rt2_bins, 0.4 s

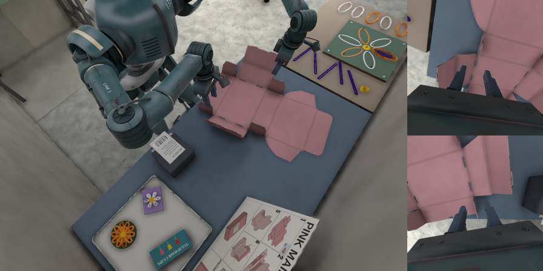R 354 -42 130, 16 2 -99, 11 -99 -1, 40. L 496 229 133, -12 -2 -99, 12 -99 1, 40. Base. Camera 614 -436 782, -27 35 -90, 83 56 -4

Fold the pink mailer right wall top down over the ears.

0 97 128 105 129 105 128 162 158 128 106 127 143 128 162 128 128 128
